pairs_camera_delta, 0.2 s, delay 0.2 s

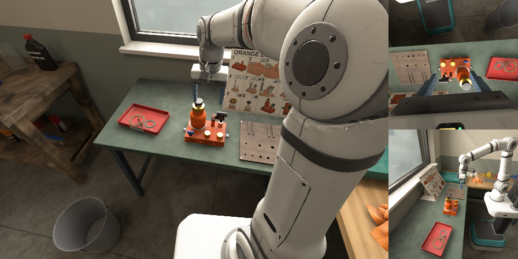R 49 -108 617, 1 65 76, -99 -12 11, 80. Base. Camera 684, 0 -66 -75

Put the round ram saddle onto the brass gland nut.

position x=+3 y=+8 z=-4 rotation rx=-0.3 ry=+0.1 rz=-0.1 | base forward=+0 left=+0 turn_left=+0.0
